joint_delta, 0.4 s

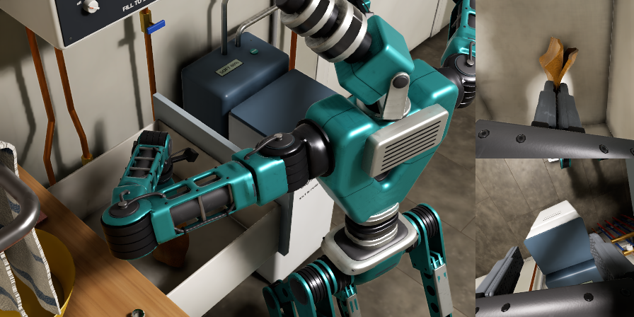R joints 103 52 -84 117 -75 101 -113, 380 -195 1018, 0 0 -100, 0 100 0, 94. L joints 73 91 -92 128 78 -75 123, 296 369 827, 0 1 -100, -100 10 0, 7. Torso joints 151. Camera -669 788 2041, 59 -38 -71, -54 -84 0

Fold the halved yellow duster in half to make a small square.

L487543496551485510570501
